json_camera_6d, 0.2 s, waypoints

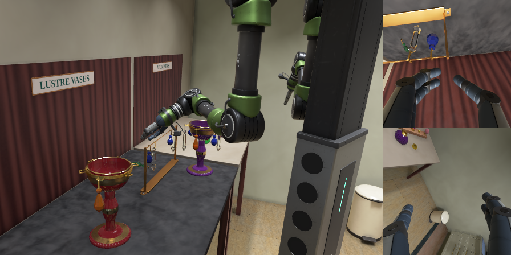R 539 -199 1637, 18 26 95, 45 -88 15, 126, tips 0 -75 146, 12 74 147, -12 74 147. L -177 33 1200, -71 59 38, -41 9 -91, 24, tips 0 21 145, 12 -20 147, -12 -20 147. Base. Camera 1395, 6 -96 -27
{"right": {"position": [0.539, -0.199, 1.637], "rotation": [-0.873, -0.403, 0.275, 0.453, -0.878, 0.154], "gripper": 0.126, "thumb": [0.000, -0.075, 0.146], "index": [0.012, 0.074, 0.147], "middle": [-0.012, 0.074, 0.147]}, "left": {"position": [-0.177, 0.033, 1.200], "rotation": [0.572, 0.801, -0.177, -0.411, 0.093, -0.907], "gripper": 0.024, "thumb": [0.000, 0.021, 0.145], "index": [0.012, -0.020, 0.147], "middle": [-0.012, -0.020, 0.147]}, "base": [0.000, 0.000, 0.000]}

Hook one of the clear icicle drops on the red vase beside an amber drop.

{"right": {"position": [0.539, -0.199, 1.637], "rotation": [-0.873, -0.404, 0.275, 0.454, -0.877, 0.154], "gripper": 0.126, "thumb": [0.000, -0.075, 0.146], "index": [0.012, 0.074, 0.147], "middle": [-0.012, 0.074, 0.147]}, "left": {"position": [-0.137, 0.053, 1.236], "rotation": [0.685, 0.715, -0.136, -0.372, 0.183, -0.910], "gripper": 0.024, "thumb": [0.000, 0.021, 0.145], "index": [0.012, -0.019, 0.146], "middle": [-0.012, -0.021, 0.147]}, "base": [0.000, 0.000, 0.000]}
